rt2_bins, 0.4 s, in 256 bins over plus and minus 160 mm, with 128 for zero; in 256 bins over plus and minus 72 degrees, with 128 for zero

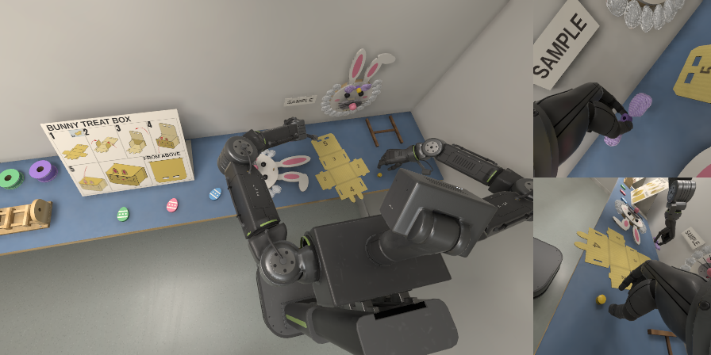R 386 -340 54, 0 0 -100, 36 93 0, 17, tips 13 18 105, 13 60 105, 6 36 63, -8 34 55, -18 33 50. L 607 -2 52, 1 1 -100, -96 27 -1, 3, tips 13 -28 104, 13 -51 105, 6 -38 53, -9 -36 47, -18 -35 43. Base. Camera 20 296 1019, 39 -14 -91, -20 -98 7

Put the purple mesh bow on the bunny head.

0 128 128 128 128 128 128 201 128 128 128 128 128 128 128 128 128 128 128 128 128 128 128 108 145 131 129 128 99 255 128 128 128 128 128 128 128 128 128 128 128 128 128 128 128 128 128 128
